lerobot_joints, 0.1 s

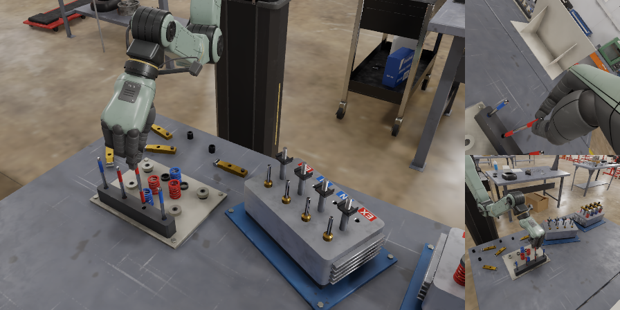R joints -16 20 104 -7 -83 -4, 672 157 188, 9 -12 -99, 96 27 6, 0, tips 20 45 149, 22 67 151, 8 54 75, -14 51 67. Torso joints 758. Base. Camera 1146 661 703, -69 -40 -61, -50 87 -1
{"j1.pos": -16.3, "j2.pos": 19.6, "j3.pos": 104.2, "j4.pos": -7.0, "j5.pos": -83.4, "j6.pos": -3.6, "grip.pos": 0, "thumb_x.pos": 19.5, "thumb_y.pos": 45.1, "thumb_z.pos": 148.6, "index_x.pos": 22.0, "index_y.pos": 66.6, "index_z.pos": 150.6, "middle_x.pos": 7.9, "middle_y.pos": 54.2, "middle_z.pos": 75.4, "ring_x.pos": -14.2, "ring_y.pos": 51.4, "ring_z.pos": 67.0, "t1.pos": 757.9, "forward.pos": 0.0, "left.pos": 0.0, "turn_left.pos": 0.0}

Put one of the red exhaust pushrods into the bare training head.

{"j1.pos": -16.8, "j2.pos": 22.9, "j3.pos": 106.9, "j4.pos": -6.8, "j5.pos": -89.7, "j6.pos": -4.8, "grip.pos": 0, "thumb_x.pos": 20.4, "thumb_y.pos": 56.1, "thumb_z.pos": 145.1, "index_x.pos": 23.6, "index_y.pos": 56.2, "index_z.pos": 147.0, "middle_x.pos": 7.9, "middle_y.pos": 53.3, "middle_z.pos": 75.8, "ring_x.pos": -14.2, "ring_y.pos": 51.4, "ring_z.pos": 66.9, "t1.pos": 758.0, "forward.pos": 0.0, "left.pos": 0.0, "turn_left.pos": 0.0}
